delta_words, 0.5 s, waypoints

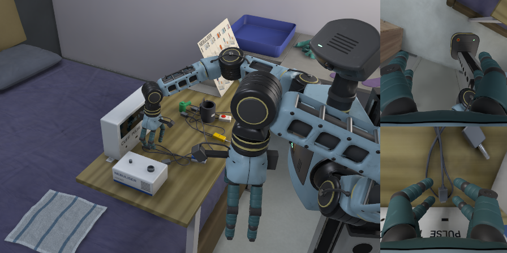R -109 887 1129, -1 100 0, -43 0 -90, 32, tips 19 -24 131, 19 24 131, -19 24 131, -19 -24 131. L 110 495 458, 0 100 0, 6 0 100, 112, tips 19 66 131, 19 -66 131, -19 -66 131, -19 66 131. Base. Camera 932, 2 58 81, 100 -4 0

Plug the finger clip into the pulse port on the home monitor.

R right 7 near 3 tipnear 1 tipright 1 open 1t500500500i500501500m500501500r500499500 L right 0 tipaway 0 B500500500
